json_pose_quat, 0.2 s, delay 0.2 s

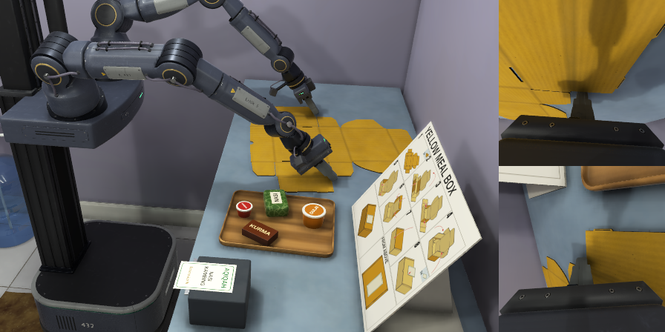R 791 -169 816, 69 9 -72, -71 -9 -70, 0. L 741 251 816, 55 7 -83, -12 99 0, 0. Base. Camera 684 -1391 1593, -9 84 -53, 99 11 2
{"right": {"position": [0.791, -0.169, 0.816], "rotation": [0.281, -0.694, 0.614, -0.248], "gripper": 0.000}, "left": {"position": [0.741, 0.251, 0.816], "rotation": [0.290, -0.058, 0.955, 0.018], "gripper": 0.000}, "base": [0.000, 0.000, 0.000]}

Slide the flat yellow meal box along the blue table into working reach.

{"right": {"position": [0.735, -0.171, 0.814], "rotation": [0.219, -0.707, 0.642, -0.200]}, "left": {"position": [0.698, 0.250, 0.814], "rotation": [0.233, -0.044, 0.972, 0.010]}}
